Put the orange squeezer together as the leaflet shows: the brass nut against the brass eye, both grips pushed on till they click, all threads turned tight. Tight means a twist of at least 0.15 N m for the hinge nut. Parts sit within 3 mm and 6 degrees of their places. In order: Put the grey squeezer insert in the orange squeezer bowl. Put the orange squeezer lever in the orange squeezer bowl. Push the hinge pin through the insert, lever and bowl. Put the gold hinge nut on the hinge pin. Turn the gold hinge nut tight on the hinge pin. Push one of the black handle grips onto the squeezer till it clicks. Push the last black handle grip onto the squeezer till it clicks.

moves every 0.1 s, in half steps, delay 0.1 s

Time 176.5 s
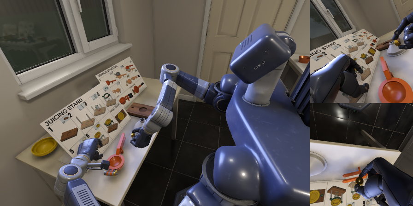C535 R469639378426537556505586449010t516528624i516563625m507545563r490543556l478542551e516585435 L432644364506586551514550415019t516477624i515430626m506456574r490460566l479461560e480614256

R463514457502454521500t500512497i501490498
R472510468502466516500t501514496i502488497
R482506482500480511500t501515495i502485495
R493502494500492504500t501512497i502487496
Rt500507498i501492497
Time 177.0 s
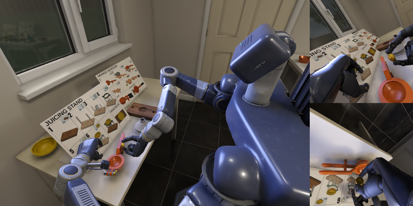C535 R460642368407523530507588453009t516530624i515564625m507545563r490543556l478542551e516589436 L432644364506586551514550415019t516477624i515430626m506456574r490460566l479461560e480614256

Ri501492498
hold
Rt501508498
hold
R503500503 L503498503
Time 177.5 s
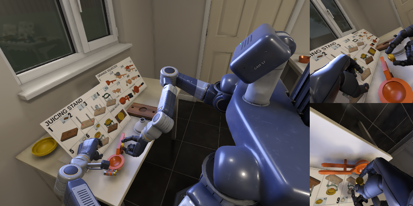C535 R460642368407523529508588454010t516529624i515564625m507545563r490543556l478542551e516589436 L432644364506586551514550415019t516477624i515430626m506456574r490460566l479461560e480614256

hold
hold
R501498502
hold
hold
B497507495
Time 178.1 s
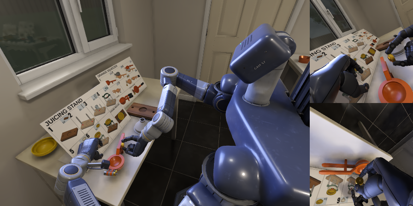C535 R460642368407523530508588454010t516529624i515564625m507545563r490543556l478542551e516589436 L433644364506586551514550415019t516477624i515430626m506456574r490460566l479461560e480614256

B492518487
B487531478
B483541472
B480550466
B478555462
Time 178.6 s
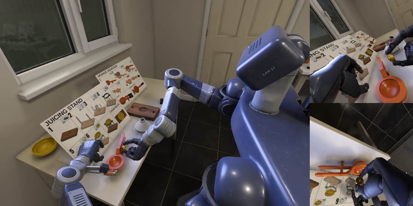C535 R462642363409523535505588453010t516529624i515564625m507545563r490543556l478542551e522589426 L435644360509586550509550414019t516477624i515430626m506456574r490460566l479461560e475614249

B478556461
B479554462
B480549465
L502498504 B483541471
B487531478
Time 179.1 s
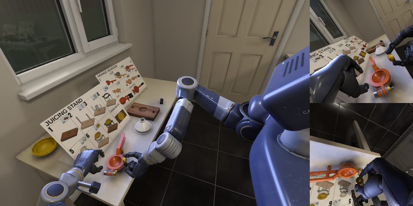C535 R465642346415523548498588453010t516529624i515564625m507545563r490543556l478542551e534589402 L438644348516586549496550414019t516477624i515430626m506456574r490460566l479461560e462614233

B492519486
B497507495
hold
hold
hold
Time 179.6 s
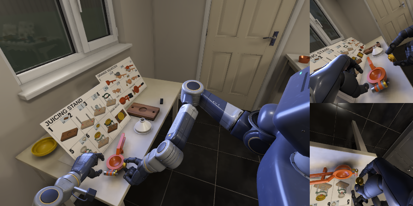C535 R466642342418524552496588453010t516529624i515564625m507545563r490543556l478542551e538589394 L439644345518586548493550414019t516477624i515430626m506456574r490460566l479461560e457614229

hold
hold
hold
hold
R500510500 L503510501
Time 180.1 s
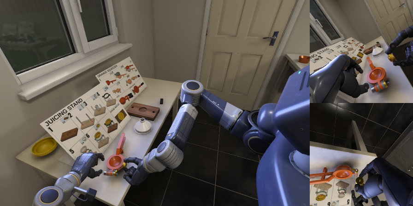C535 R466642342418523552496588453010t516529624i515564625m507545563r490543556l478542551e537589394 L439644344518586548493550414019t516477624i515430626m506456574r490460566l479461560e458614228

R497522499 L504524498
R494538500 L504528498
R489552500 L502526499
R485556500 L502516499
R483554501
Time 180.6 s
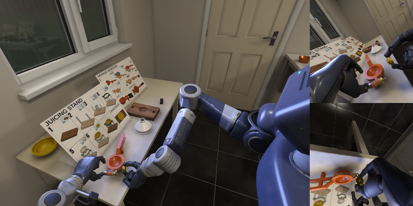C535 R464650342418523552496588453010t516529624i515564625m507545563r490543556l478542551e536594393 L439650344518586548493550414019t516477624i515430626m506456574r490460566l479461560e459618228

R484540502
R488524503t500509498i502489497
Rt500507498i502491497
R500502500
Ri501492498
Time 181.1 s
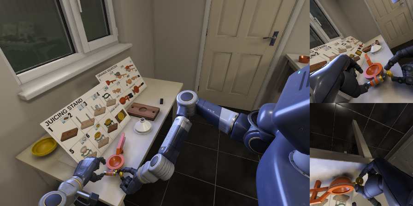C535 R460659342418523552496588453010t516529624i516564625m507545563r490543556l478542551e534601391 L439650344518586548493550414019t516477624i515430626m506456574r490460566l479461560e459619228

Rt500509498
L503500501
L504508500
L506518500
L506524500500502500500e502510504
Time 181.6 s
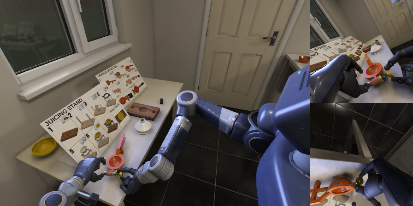C535 R459660342418523552496588453010t516529624i515564625m507545563r490543556l478542551e534601391 L439651344518586548493550414019t516477624i515430626m506456574r490460566l479461560e459619228

L506526500
L506522500
L506518500
L504510498
hold
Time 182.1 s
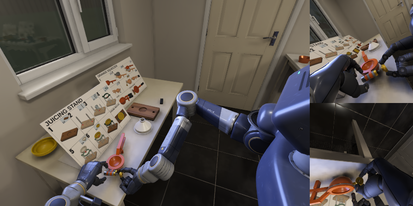C535 R459660342418523552496588453010t516529624i515564625m507545563r490543556l478542551e534601391 L440658344519586548492550414019t516477624i515430626m506456574r490460566l479461560e460623229

L503500501
hold
Rt501507498 L503498501
hold
Lt499496500i500507499
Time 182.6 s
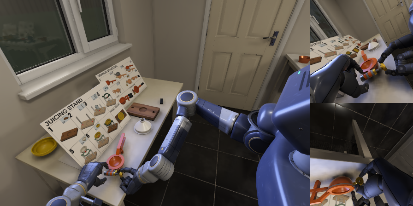C535 R459660342418523552496588453010t516529624i515564625m507545563r490543556l478542551e534601391 L440658344519586548492550414019t516477624i515430626m506456574r490460566l479461560e460623229

hold
Lt500496500i501506500
Lt500496500i500504500
Li500504500
Lt500496500i500505500
